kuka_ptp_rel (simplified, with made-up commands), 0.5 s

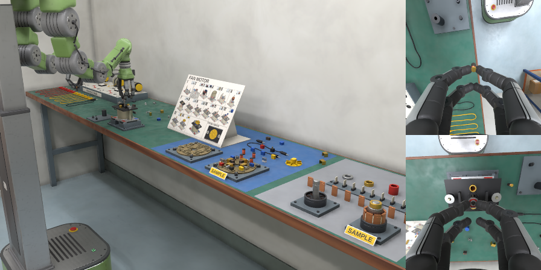R joints -34 15 39 57 122 146 65, 495 82 159, -1 0 -100, 0 100 0, 8, tips 19 -12 147, 18 12 146, -18 12 146, -18 -12 147. L joints 42 -22 78 57 61 -149 11, 371 461 175, 0 -1 -100, -99 14 0, 4, tips 19 10 146, 18 -10 146, -18 -4 145, -18 6 145. Torso joints 756. Base. Camera -548 -1906 641, 58 75 -30, 79 -62 -2

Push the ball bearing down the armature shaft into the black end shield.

R: PTP_REL {A1 0.10, A2 0.60, A3 -2.36, A4 0.61, A5 1.82, A6 -2.27, A7 1.69}
R: GRIP(9.7)
R: SET_thumb({thumb_x 0.0, thumb_y 0.6, thumb_z -0.9})
R: SET_index({index_x 0.0, index_y 0.9, index_z 1.1})
L: PTP_REL {A1 -0.14, A2 0.38, A3 -0.18, A4 -0.30, A5 -0.10, A6 0.06, A7 0.07}
L: GRIP(0.0)
